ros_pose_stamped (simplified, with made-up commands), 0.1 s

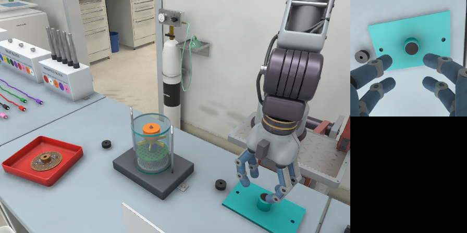R 653 92 89, 0 -1 -100, 12 99 -1, 41, tips 18 -29 147, 18 27 146, -18 28 147, -18 -28 146. Base. Camera 1080 207 511, -65 -54 -53, -64 77 0
pose: {position: {x: 0.6529, y: 0.0920, z: 0.0889}, orientation: {x: -0.059, y: -0.998, z: 0.006, w: 0.001}}
gripper: {position: 0.0406}
thumb: {thumb_x: 0.0182, thumb_y: -0.0292, thumb_z: 0.1466}
index: {index_x: 0.0184, index_y: 0.0274, index_z: 0.1463}
middle: {middle_x: -0.0184, middle_y: 0.0278, middle_z: 0.1465}
ring: {ring_x: -0.0184, ring_y: -0.0276, ring_z: 0.1463}
base: {forward: 0.0000, left: 0.0000, turn_left: 0.000}

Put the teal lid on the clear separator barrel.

pose: {position: {x: 0.6509, y: 0.0996, z: 0.0651}, orientation: {x: -0.002, y: -1.000, z: 0.003, w: 0.001}}
gripper: {position: 0.0420}
thumb: {thumb_x: 0.0182, thumb_y: -0.0294, thumb_z: 0.1467}
index: {index_x: 0.0184, index_y: 0.0286, index_z: 0.1465}
middle: {middle_x: -0.0184, middle_y: 0.0290, middle_z: 0.1467}
ring: {ring_x: -0.0184, ring_y: -0.0288, ring_z: 0.1465}
base: {forward: 0.0000, left: 0.0002, turn_left: 0.000}
